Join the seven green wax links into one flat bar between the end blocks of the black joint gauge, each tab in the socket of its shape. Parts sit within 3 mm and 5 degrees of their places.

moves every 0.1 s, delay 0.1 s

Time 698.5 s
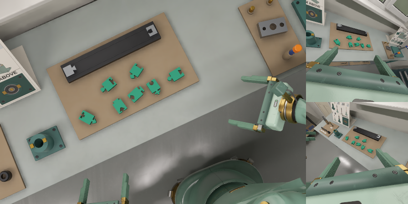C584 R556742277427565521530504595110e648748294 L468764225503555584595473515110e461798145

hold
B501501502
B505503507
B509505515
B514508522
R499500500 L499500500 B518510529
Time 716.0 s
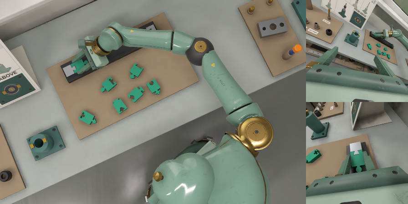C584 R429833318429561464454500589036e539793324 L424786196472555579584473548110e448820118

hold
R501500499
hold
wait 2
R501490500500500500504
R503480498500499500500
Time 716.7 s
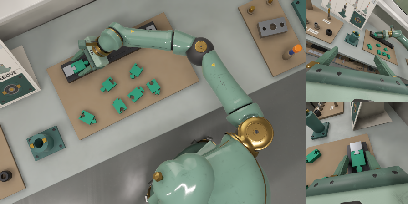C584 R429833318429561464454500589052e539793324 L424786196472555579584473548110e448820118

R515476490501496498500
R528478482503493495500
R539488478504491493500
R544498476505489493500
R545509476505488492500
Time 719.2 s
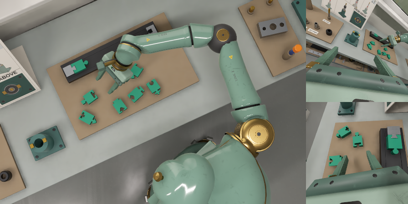C584 R455830301451575455433500574056e555782331 L424786196472555579584473548110e448820118

hold
hold
R500500500
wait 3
R493499493500501500500
R484499486500503500500
R474499480500505501500
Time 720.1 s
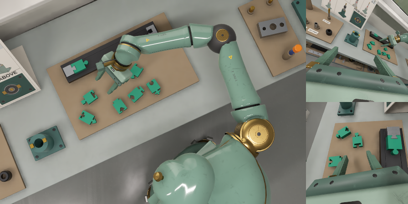C584 R453830299450575456434500575056e551782330 L424786196472555579584473548110e448820118

R468499478499506501500
R474499482499505501500
R484499489
R493499495
hold
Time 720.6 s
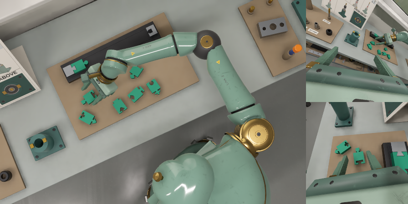C584 R441830290447574459439501579056e542782326 L424786196472555579584473548110e448820118

hold
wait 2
R500504500
R500509501
R500511501500501501500
R500511500
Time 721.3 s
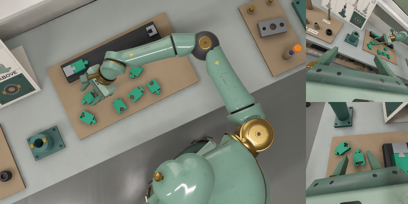C584 R441832291446574459440500580056e542784326 L424786196472555579584473548110e448820118

R500512500
R500512500
R500508500
R501504500
hold
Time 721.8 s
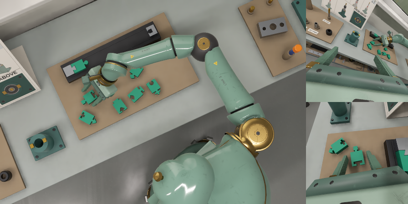C584 R440838291446573459440500580056e541787326 L424786196472555579584473548110e448820118

hold
R500499500501500500460
R500499499501500500460
R500499499500500500460
R500500500500500500490
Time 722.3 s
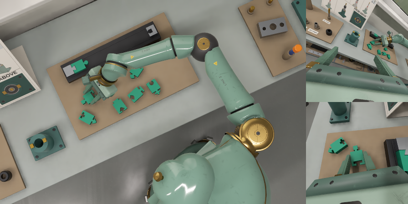C584 R441838291446574460440499580036e541787326 L424786196472555579584473548110e448820118

R501500500500500500490
R501500500500500500490
hold
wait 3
R500492500
R501484500500501500500
